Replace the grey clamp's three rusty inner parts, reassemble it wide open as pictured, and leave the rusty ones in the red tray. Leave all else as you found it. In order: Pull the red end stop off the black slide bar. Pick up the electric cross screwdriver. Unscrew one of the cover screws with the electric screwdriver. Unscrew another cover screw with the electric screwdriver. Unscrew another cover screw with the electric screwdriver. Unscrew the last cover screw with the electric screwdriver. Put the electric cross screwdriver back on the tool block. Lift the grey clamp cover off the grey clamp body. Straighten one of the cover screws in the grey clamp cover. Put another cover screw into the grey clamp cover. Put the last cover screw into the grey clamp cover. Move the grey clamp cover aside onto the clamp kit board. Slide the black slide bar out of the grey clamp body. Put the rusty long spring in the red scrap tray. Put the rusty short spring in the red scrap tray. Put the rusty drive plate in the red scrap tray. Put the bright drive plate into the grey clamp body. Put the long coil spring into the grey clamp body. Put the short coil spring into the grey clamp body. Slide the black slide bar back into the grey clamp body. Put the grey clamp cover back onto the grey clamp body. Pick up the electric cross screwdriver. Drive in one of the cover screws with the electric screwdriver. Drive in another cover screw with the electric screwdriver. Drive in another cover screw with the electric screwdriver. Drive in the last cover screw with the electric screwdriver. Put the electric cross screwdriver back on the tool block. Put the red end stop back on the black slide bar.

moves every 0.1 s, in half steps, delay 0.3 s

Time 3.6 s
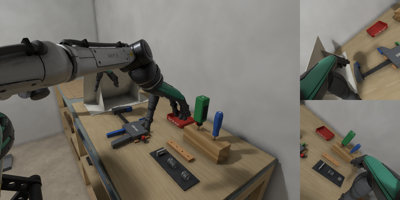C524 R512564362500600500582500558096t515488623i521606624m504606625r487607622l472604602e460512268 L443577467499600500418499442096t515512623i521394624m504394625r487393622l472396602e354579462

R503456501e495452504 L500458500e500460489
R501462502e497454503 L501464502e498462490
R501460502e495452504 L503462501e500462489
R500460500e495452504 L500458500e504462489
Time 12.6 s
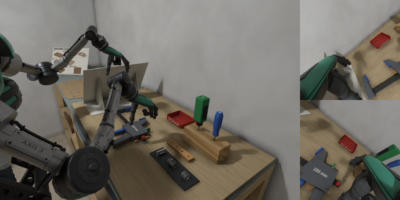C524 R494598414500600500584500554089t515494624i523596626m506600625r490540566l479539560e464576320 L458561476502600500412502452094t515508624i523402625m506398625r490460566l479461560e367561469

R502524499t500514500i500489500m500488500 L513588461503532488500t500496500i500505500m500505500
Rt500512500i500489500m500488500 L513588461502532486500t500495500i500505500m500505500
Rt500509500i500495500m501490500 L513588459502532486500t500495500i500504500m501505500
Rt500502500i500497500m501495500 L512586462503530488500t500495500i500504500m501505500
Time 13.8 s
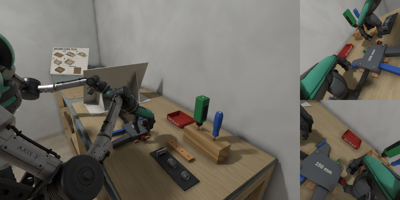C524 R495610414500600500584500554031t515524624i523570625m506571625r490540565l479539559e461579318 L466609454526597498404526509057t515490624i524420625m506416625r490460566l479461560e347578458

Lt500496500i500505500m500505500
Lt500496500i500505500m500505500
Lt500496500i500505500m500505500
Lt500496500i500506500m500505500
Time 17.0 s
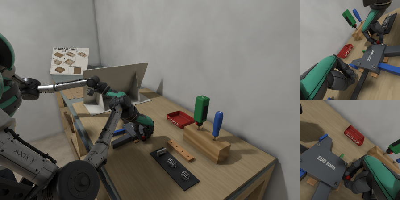C524 R494618413500600500584500554010t515534625i524557626m506560626r490540566l478539560e459581316 L466609454526597498404526509000t515459624i524450626m506450625r490459561l479460556e347578458

Rt502517493i498491496r500500497l501501497
Rt502517493i498489496m500489495r500500497
Rr500500497l500500498 L499508498
R500500500498498501500r500500497l500500498 L499520498
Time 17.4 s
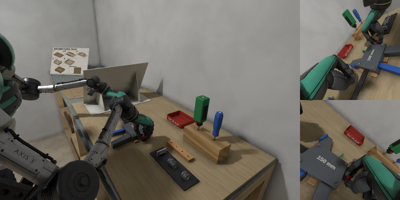C524 R494618413500600500584500554007t515536624i524557625m506560626r490540563l479539557e459581316 L466609454526597498404526509000t515459624i524450625m506450625r490459561l478460555e347578458

Rt501516494r500500497l500500498 L502530499
L502532499
Rr500501498l500501498 L502532499
L501530497
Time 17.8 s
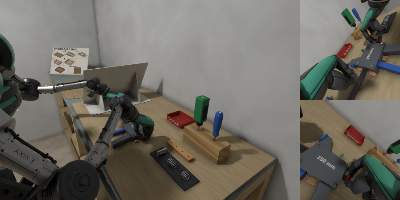C524 R494618413500600500584500554007t516536623i524557626m507559626r490540560l479540554e459581316 L466612454526597498404526509000t515459624i524450625m506450625r490459561l478460555e347579457

L500522500
R499500498500500500500m499489495r499501499l500501499 L500512500
Lt501490497i499505498m500505498
Lt502484493i498509496m499508495r500499499l501500499
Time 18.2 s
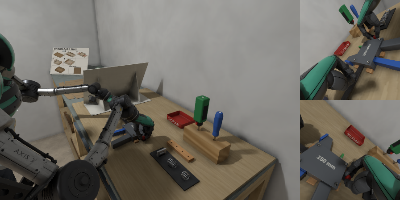C524 R494618413500600500584500554007t516536623i524557626m507559626r490541558l478541552e459581316 L467618454526596498404526509000t515458624i524450625m506450625r490459561l478460555e347580456

Rr500501499 Lt502482493i497510496m499509495r500499498l500499498
R500496500 Lt502483493m499509495r500499497l500499498
R500488500 Lt502485493i497509496m499508496l500499498
R500478500 Lr499499498l500499498
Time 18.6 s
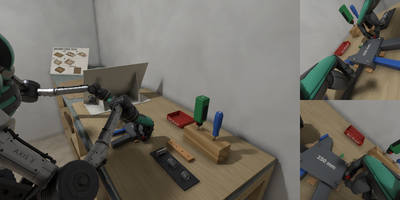C524 R494618413500600500584500554007t516536623i524557626m506560626r490541557l478542551e459581316 L467618454526596498404526509000t515455623i524450625m506450625r490459560l479460554e347580456

R500470500 Li498509496r499499498
R506466499 Lt501488493m501506496
R520472496t501514496i498492497r500501499e516484502 Lt502487494
R545480493t500511496i498493497m500491496
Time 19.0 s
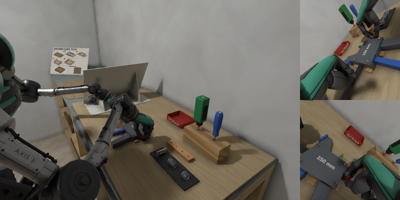C524 R494616413500600500584500554006t516536623i524556625m506559626r490542556l478542551e459581316 L467618454526596498404526509000t515453622i524450625m504452624r490458557l478458552e347580456

R572494490
R588504487t501513496m500492497 Lm501506497
R596506486t501514496 Li496508497
R595506486t501516495m499491496
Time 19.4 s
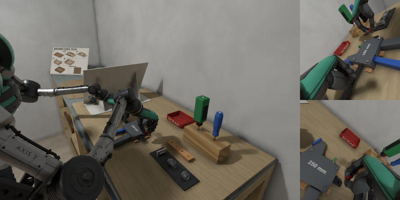C524 R501611411500600500584500554007t515535624i524555625m506558625r490543556l478542551e462578316 L467618454526596498404527509000t515452622i525451625m504452623r490457556l478458551e347580455

R584506487t501518494i498492497m499490495
R561510490t502519493i498491497m499489495 Li496510496
R533518496
R513518499
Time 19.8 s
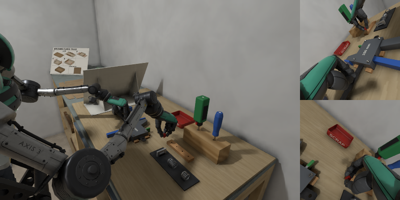C524 R520612408499600500584501554007t515535624i524555625m506558626r490543556l478542551e466574317 L467618454526596498404527509000t516452622i525450626m505452624r490457556l478458551e347580455

R504512500t500512496i499494497m500492496
hold
R500500500
Ri498494498
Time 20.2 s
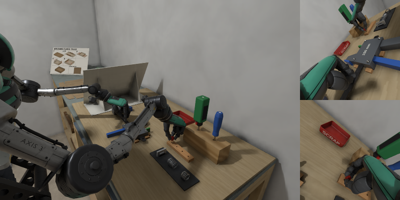C524 R527615407499600500584501554006t516535624i524555625m506558626r490543556l478542551e467572319 L467618454526596498404527509000t515452622i524449626m505452624r490457556l478458551e347580455

R498502501
R496504502
R496508502
R498508501
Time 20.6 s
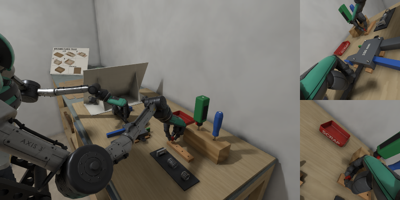C524 R527615407500600500584500554007t515535624i524555625m506558625r490543556l478542551e467573319 L467618454526596498404527509000t515452622i524449626m505452624r490457556l478458551e347580455

R500510500
R500510500
hold
Rt501515495
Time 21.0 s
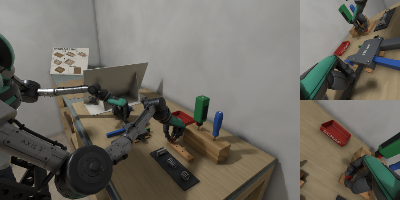C524 R526617408500600500584500554007t515535624i523556625m506558625r490543556l478542551e466573319 L467618454526596498404527509000t515452622i524449626m505452624r490457556l478458551e347580455

Rt501517494i499492497m500491496
Rt501519493m499490495
Ri498492497
hold
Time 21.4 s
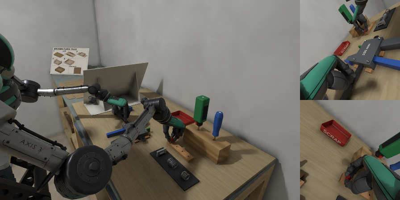C524 R526617408500600500584500554007t515535624i523555625m506558625r490543556l478542551e466573319 L467618454526596498404527509000t515452622i524449626m505452624r490457556l478458551e347580455

R500502500
R498500501
R497500499
R499500498
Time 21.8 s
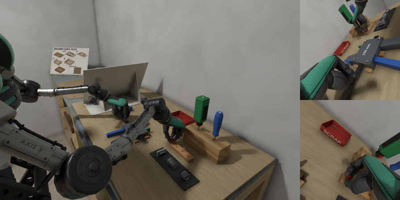C524 R526617408500600500584500554006t515535624i524555625m505558625r490543556l478542551e466573319 L467618454526596498404527509000t515452622i524449626m505452624r490457556l478458551e347580455

R502500495
R503500497
R504500498
R503500503t501515495i499493498m501491497
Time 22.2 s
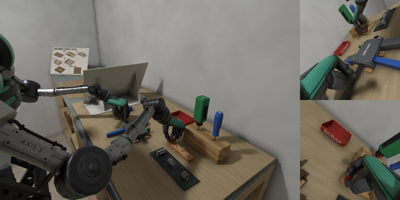C524 R526617407500600500584500554006t515535624i523555625m505558625r490543556l478542551e466573319 L467618454526596498404527509000t515452622i524449626m505452624r490457556l478458551e347580455

R503500503t500512496i499495498m501493497
R502500504
Rm500492496
R499500503
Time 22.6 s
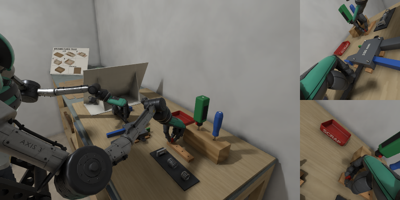C524 R526617407500600500584500554006t515535624i524555625m506559626r490543556l478542551e466573319 L467618454526596498404527509000t515452622i524449626m505452624r490457556l478458551e347580455

R496500502
hold
R499504498
hold
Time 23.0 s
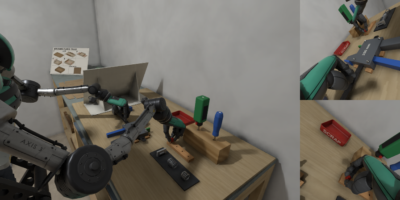C524 R526617408500600500584500554007t515535624i524555625m507559625r490543556l478542551e466573319 L467618454526596498404527509000t515452622i524449626m505452624r490457556l478458551e347580455

R501506497t501514495m499491496
Rt501516495i498493498m499490496
Rt501518494i498492497m499489495
hold
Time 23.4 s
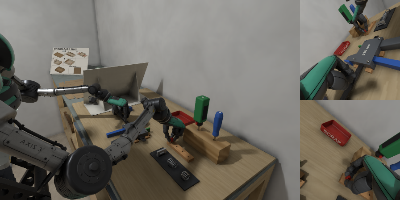C524 R526617408500600500584500554007t515535624i524555625m507559625r490543556l478542551e466573319 L467618454526596498404527509000t515452622i524449626m505452624r490457556l478458551e347580455

hold
R500504500t501519493
R499502503
R498500501
